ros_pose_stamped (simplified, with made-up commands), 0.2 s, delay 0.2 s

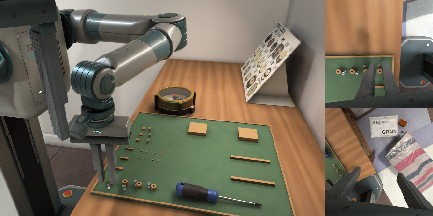R 428 -487 347, 0 0 -100, -58 -81 0, 92. L 390 -224 51, 0 0 -100, -99 -14 0, 16. Base. Camera 626 -665 508, -19 86 -48, 98 21 0
right_pose: {position: {x: 0.4277, y: -0.4870, z: 0.3472}, orientation: {x: -0.952, y: 0.307, z: 0.001, w: 0.000}}
right_gripper: {position: 0.0918}
left_pose: {position: {x: 0.3897, y: -0.2242, z: 0.0505}, orientation: {x: 0.755, y: -0.655, z: -0.001, w: 0.001}}
left_gripper: {position: 0.0165}
base: {forward: 0.0000, left: 0.0000, turn_left: 0.000}

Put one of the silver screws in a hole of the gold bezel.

right_pose: {position: {x: 0.4278, y: -0.4871, z: 0.3472}, orientation: {x: -0.952, y: 0.307, z: 0.001, w: 0.000}}
left_pose: {position: {x: 0.3898, y: -0.2237, z: 0.0342}, orientation: {x: 0.755, y: -0.655, z: -0.001, w: 0.001}}
base: {forward: 0.0000, left: -0.0001, turn_left: 0.000}
